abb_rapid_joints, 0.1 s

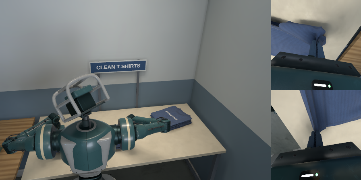R joints 59 61 -82 104 -108 75 -44, 415 -305 904, 0 1 -100, 100 -5 0, 3. L joints 47 50 -55 110 61 -94 47, 439 238 968, 11 0 -99, 5 100 0, 3. Torso joints 503. Base. Camera -872 -56 2045, 87 -19 -46, -19 -98 3
T_ROB_R: MoveAbsJ [59.4,61.4,-82.1,103.5,-108.4,74.8,-43.6], vmax, fine, tool0;
T_ROB_R: g_MoveTo 3.1;
T_ROB_L: MoveAbsJ [47.1,50.1,-55.4,110.3,60.7,-93.8,47.0], vmax, fine, tool0;
T_ROB_L: g_MoveTo 3.4;
Set_torso [502.7];
Set_base [0.0,0.0,0.0];

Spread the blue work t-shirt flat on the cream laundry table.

T_ROB_R: MoveAbsJ [59.3,62.1,-82.0,104.6,-108.5,74.9,-43.3], vmax, fine, tool0;
T_ROB_R: g_MoveTo 3.0;
T_ROB_L: MoveAbsJ [46.9,50.8,-54.9,111.6,61.8,-94.6,47.9], vmax, fine, tool0;
T_ROB_L: g_MoveTo 5.1;
Set_base [0.0,-0.1,0.0];
